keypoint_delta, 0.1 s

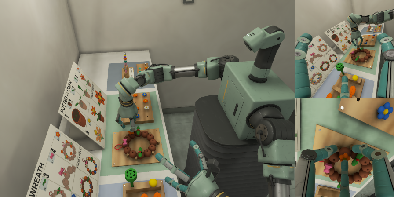R -105 805 766, 0 100 -1, 100 0 -5, 37, tips 0 -27 147, 23 13 147, -22 13 145. L 73 577 400, -59 7 80, 77 -23 59, 142, tips 0 82 147, 71 -41 147, -71 -41 147. Base. Camera 871, -1 63 77, 100 1 0

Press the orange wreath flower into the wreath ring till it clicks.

R500514501496500503505500502t500501500i500500500m499501501 L500500500499500501499500500 B500500500
